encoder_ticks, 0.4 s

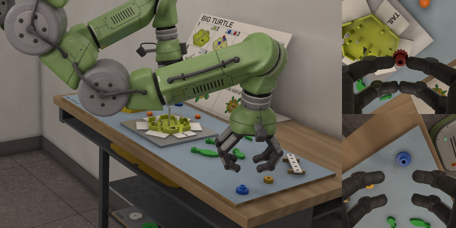R joints 33 -18 54 75 133 143 -56, 415 -369 57, 8 13 -99, -87 50 0, 34, tips 18 -25 131, 18 25 131, -18 25 131, -18 -25 131. L joints -16 -3 45 75 134 137 8, 519 45 103, 14 -14 -98, 74 67 1, 13, tips 18 16 131, 18 -13 132, -18 -7 129, -18 8 129. Torso joints 723. Base. Camera -344 -1142 522, 55 77 -31, 82 -57 5
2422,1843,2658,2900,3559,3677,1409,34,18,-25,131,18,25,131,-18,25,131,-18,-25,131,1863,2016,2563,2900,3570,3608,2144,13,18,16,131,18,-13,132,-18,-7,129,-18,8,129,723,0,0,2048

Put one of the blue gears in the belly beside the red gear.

2422,1843,2658,2901,3559,3677,1410,34,18,-25,131,18,24,131,-18,24,131,-18,-24,131,1771,2004,2558,2921,3564,3614,2185,0,18,14,130,18,-9,130,-18,-9,130,-18,10,130,723,0,0,2048
